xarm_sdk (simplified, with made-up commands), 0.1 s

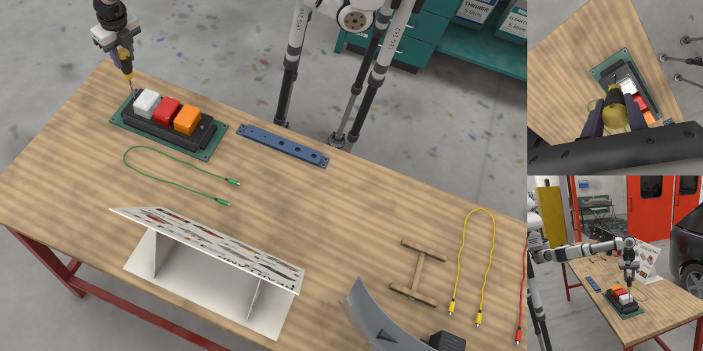R 543 -580 222, 0 1 -100, -86 51 1, 31. Base. Camera 1334 -111 1106, -52 -4 -86, -20 98 8
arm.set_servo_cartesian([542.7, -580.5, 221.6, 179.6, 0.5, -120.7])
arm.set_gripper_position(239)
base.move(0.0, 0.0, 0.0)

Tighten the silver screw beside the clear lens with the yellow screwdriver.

arm.set_servo_cartesian([543.5, -581.0, 219.6, 179.7, 0.0, -148.2])
arm.set_gripper_position(165)
